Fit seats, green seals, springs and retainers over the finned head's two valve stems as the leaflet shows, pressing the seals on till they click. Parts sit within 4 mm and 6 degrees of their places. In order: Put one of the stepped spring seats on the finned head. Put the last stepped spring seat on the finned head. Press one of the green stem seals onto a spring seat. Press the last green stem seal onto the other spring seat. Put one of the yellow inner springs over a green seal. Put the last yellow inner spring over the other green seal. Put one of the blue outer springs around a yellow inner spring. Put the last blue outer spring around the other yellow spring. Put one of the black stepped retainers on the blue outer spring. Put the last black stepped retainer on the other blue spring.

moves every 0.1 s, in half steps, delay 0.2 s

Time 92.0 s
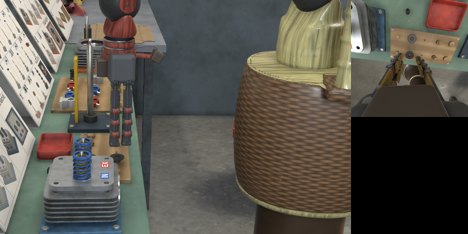C520 R477614531500600500472500596041e531459560

hold
R502510502
R502524502
R501538504
R500538502
R504532502
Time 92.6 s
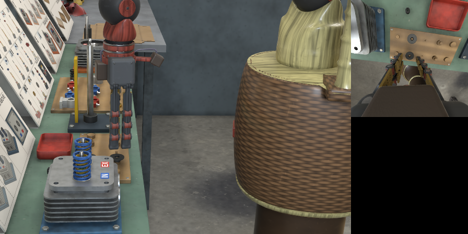C520 R477616531500600500472500596041e529461559

R504518500
R504506502
R502500502
hold
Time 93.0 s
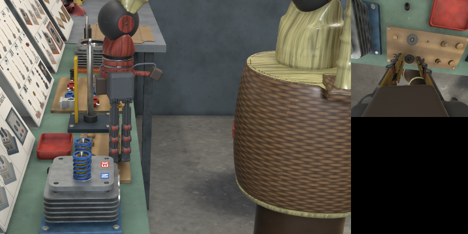C520 R477623531500600500472500596041e526465557

R502496500500500500485
hold
R502496502
hold
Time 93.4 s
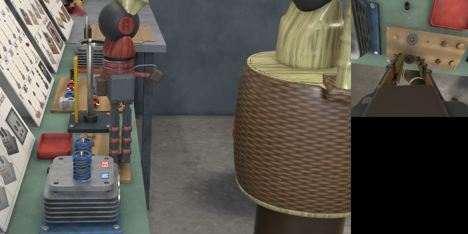C520 R477624531500600500472500596041e525466557

hold
hold
hold
hold
